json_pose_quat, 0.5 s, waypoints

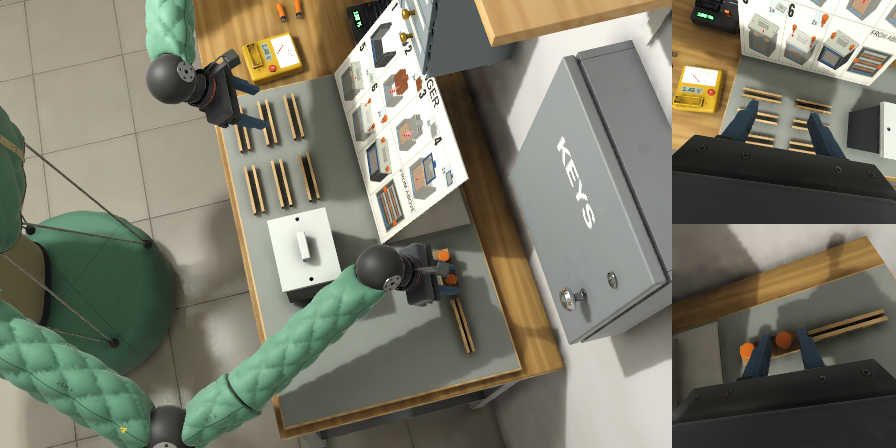R 1018 -294 54, 69 2 -72, 4 -100 0, 36. L 674 64 191, 63 8 -78, 12 -99 0, 69. Camera 796 -669 1499, 1 34 -94, 99 -11 -3
{"right": {"position": [1.018, -0.294, 0.054], "rotation": [0.005, -0.928, -0.018, -0.373], "gripper": 0.036}, "left": {"position": [0.674, 0.064, 0.191], "rotation": [0.021, -0.940, -0.059, -0.334], "gripper": 0.069}}

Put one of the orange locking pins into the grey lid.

{"right": {"position": [1.017, -0.294, 0.055], "gripper": 0.000}, "left": {"position": [0.673, 0.064, 0.191]}}
